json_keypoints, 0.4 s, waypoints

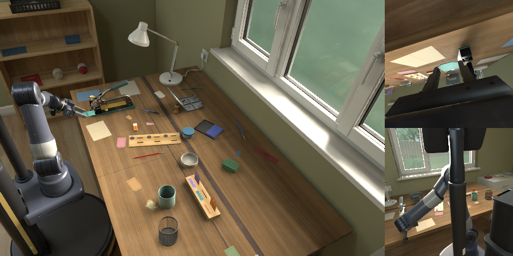R 346 269 820, 73 -18 -66, 21 98 -2, 47. Base. Camera -30 -1145 1929, 49 57 -66, 79 -62 5
{"arm": {"points": [257.9, 290.0, 898.6, 338.6, 236.4, 820.4, 352.9, 301.5, 818.9]}, "base": [0.0, 0.0, 0.000]}

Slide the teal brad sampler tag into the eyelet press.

{"arm": {"points": [234.9, 349.7, 890.8, 315.3, 301.3, 810.9, 327.5, 356.9, 809.7]}, "base": [0.0, -0.2, 0.000]}
